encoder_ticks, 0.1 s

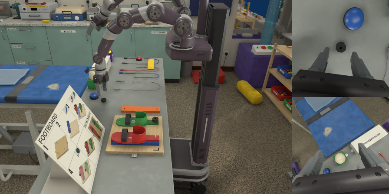R joints -22 23 39 60 -46 37 -104, 624 -60 1193, 59 -22 -78, -35 -94 0, 91. L joints 0 65 27 58 0 30 161, 529 188 876, 0 0 -100, -33 -94 0, 57. Torso joints 868. Base. Camera 135 1468 1571, 8 -87 -49, -100 -10 0
1792,2307,2494,2731,1526,2466,861,91,2046,2787,2359,2703,2047,2390,3879,57,868,0,0,2048

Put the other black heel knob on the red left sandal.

1792,2307,2493,2731,1526,2466,861,91,2046,2795,2359,2698,2046,2388,3879,57,868,0,0,2048
